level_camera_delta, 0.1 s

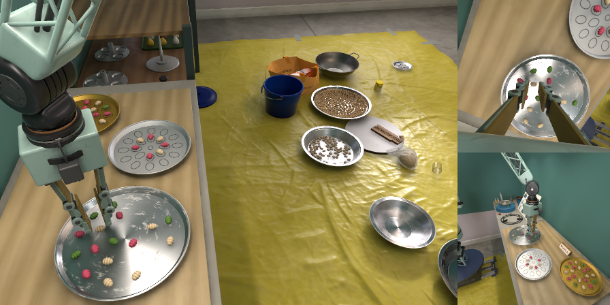R -283 595 442, 0 100 0, 90 0 44, 28. Camera 658, 0 68 73, 100 0 0

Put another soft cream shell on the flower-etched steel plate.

R500517500500500500500
